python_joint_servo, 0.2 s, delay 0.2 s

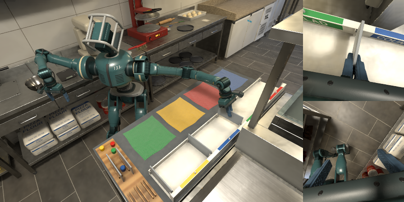R joints -6 111 22 129 -65 88 -137, 312 -323 183, 0 0 -100, 0 -100 0, 110. L joints 132 110 -110 70 -114 79 10, 258 798 91, 28 32 -90, 77 -64 1, 5. Torso joints 353. Base. Camera 1052 518 876, -73 -19 -65, -18 98 -9
right.servo_j([-0.111, 1.936, 0.382, 2.246, -1.127, 1.539, -2.383])
right.gripper.move(0.110)
left.servo_j([2.301, 1.917, -1.915, 1.214, -1.987, 1.375, 0.168])
left.gripper.move(0.005)
torso.move(0.353)
base.move(0.000, 0.000, 0.000)

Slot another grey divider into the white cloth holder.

right.servo_j([-0.113, 1.940, 0.383, 2.246, -1.126, 1.536, -2.382])
left.servo_j([2.294, 1.924, -1.941, 1.212, -1.977, 1.345, 0.173])
left.gripper.move(0.000)
